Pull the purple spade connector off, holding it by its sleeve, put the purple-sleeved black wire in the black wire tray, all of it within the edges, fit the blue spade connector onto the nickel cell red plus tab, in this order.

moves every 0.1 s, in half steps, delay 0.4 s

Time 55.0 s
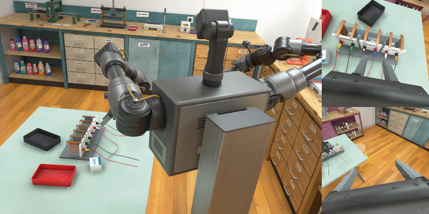C527 R589619594439555557558482579110e685568523 L438689562437577504506500600045e453593530

hold
hold
hold
hold
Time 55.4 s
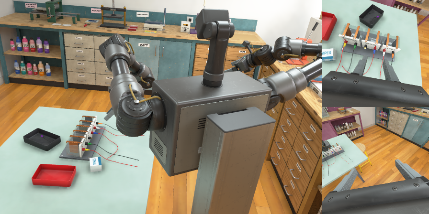C527 R590619593439555557558482579110e685568523 L442682562437577504506500600045e458584530

hold
hold
hold
hold
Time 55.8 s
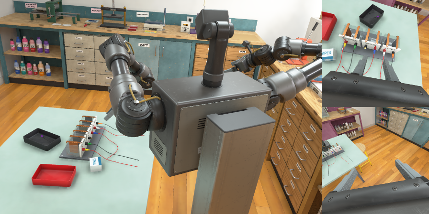C527 R590619594439555557558482579110e685569523 L442682562437577504506500600045e459584530

hold
hold
hold
hold
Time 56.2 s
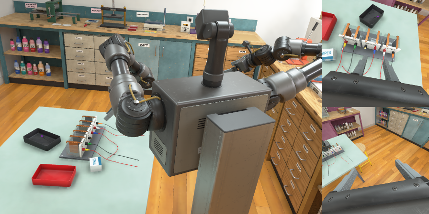C527 R589619594439555557558482579110e685569523 L442682562437577504506500600045e459584530

done
